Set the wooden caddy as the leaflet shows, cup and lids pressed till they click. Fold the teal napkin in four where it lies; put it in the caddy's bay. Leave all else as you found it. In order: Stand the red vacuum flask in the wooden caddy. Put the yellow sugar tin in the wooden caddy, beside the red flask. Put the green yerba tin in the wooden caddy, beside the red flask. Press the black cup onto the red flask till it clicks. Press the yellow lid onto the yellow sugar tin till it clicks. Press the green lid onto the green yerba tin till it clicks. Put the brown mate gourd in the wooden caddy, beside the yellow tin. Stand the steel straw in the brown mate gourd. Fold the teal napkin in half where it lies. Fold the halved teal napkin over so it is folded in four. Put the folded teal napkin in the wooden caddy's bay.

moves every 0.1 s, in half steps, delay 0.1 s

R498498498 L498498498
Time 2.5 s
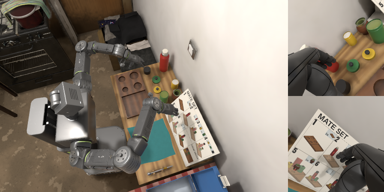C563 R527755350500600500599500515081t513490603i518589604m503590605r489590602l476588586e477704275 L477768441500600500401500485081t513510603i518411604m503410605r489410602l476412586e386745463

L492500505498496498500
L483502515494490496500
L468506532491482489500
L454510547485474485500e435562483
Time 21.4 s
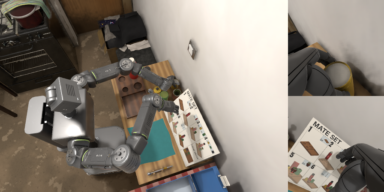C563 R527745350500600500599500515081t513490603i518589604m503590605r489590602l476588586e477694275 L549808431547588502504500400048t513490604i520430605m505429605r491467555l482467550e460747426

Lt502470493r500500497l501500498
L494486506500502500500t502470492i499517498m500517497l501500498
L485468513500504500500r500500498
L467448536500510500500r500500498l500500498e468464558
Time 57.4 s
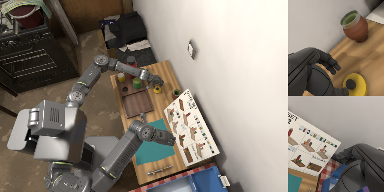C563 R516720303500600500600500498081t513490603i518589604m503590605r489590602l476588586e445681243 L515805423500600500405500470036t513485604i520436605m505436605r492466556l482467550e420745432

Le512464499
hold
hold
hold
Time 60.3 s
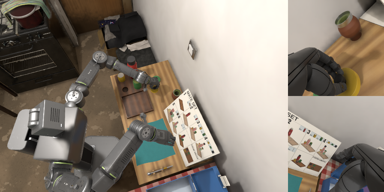C563 R516720303500600500600500498081t513490603i518589604m503590605r489590602l476588586e445681243 L508802418500600501405500470013t514476604i520450605m505449606r492466551l482467546e416738434

L407394457r500499498
L394404466
L381418479
L370436498
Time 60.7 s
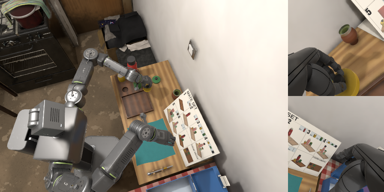C563 R516720303500600500600500498081t513490603i518589604m503590605r489590602l476588586e445681243 L494785411500600501405500470011t513475604i521452605m502450605r492466549l482466544e404735437

L364456518i496513494m502515492r500499499l500499499e360504497
L365476538e345508484
L368494554e338510472
L376508571e343512458
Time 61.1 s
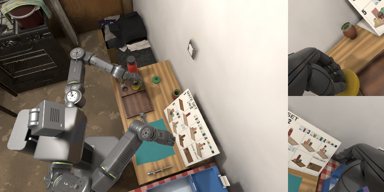C563 R516720303500600500600500498081t513490603i518589604m503590605r489590602l476588586e445681243 L473777412500600501405500470011t513475604i520452605m503450605r492465548l482465543e382735437

L384520581t501473488r499499499
L399532595
L412542602
L430550607e431504461
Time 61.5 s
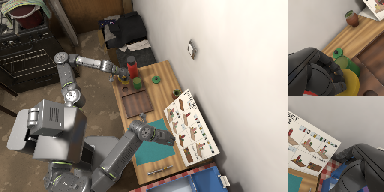C563 R516720303500600500600500498081t513490603i518589604m503590605r489590602l476588586e446680243 L455780424500600500404500470012t513475604i519452605m503450605r491464547l482465543e358736429

L446552604
L461546587
L473534564
L485518537
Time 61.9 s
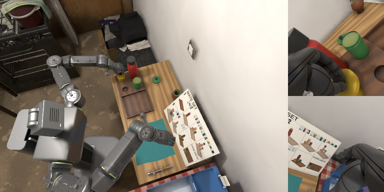C563 R516720303500600500600500498081t513490603i518589604m503590605r489590602l476588586e445681243 L445788441499600500404499471011t513475604i519452605m503450605r491464547l482465543e349737424

Lt500473488
Lt499476490i498512495m502514492
L498498500t498481494i499509497m502512494
hold
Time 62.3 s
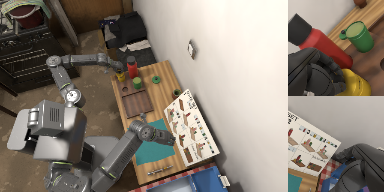C563 R516720303500600500600500498081t513490603i518589604m503590605r489590602l476588586e445681243 L443790446499600500404499470012t512475604i520452605m504449605r491464547l482465543e348737424

Lt501480493m498512494
L498504498500500496500t504479492i498505497
L500516498500500494500
L502526498501500492500t506480493m500514493
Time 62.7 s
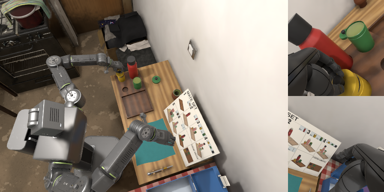C563 R516720303500600500600500498081t513490603i518589604m503590605r489590602l476588586e445681243 L443791446500600500405500470012t508476604i520454605m505448606r491464547l482465543e348737424

L500532498
L500530498e500514500
L498528498
L498524498
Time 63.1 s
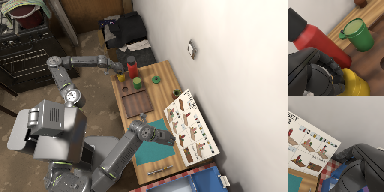C563 R516720303500600500600500498081t513490603i518589604m503590605r489590602l476588586e445681243 L443795446503600500405503470013t510475604i520452604m507448606r491464547l482465543e348738424

L498526498t505478493i498508498
L498532500t506475491i498509497m498515493
L498536500t505473489i498511496m498515494
L498536502t505471488i498512495m498515494
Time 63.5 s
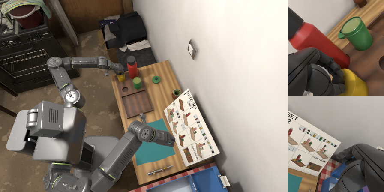C563 R516720302500600500600500498081t513490603i518589604m503590605r489590602l476588586e446681243 L444797445504600501405504470013t511476604i520453605m506449604r491464547l482465543e349739424

L498532502
Lm498517493
hold
L500532506
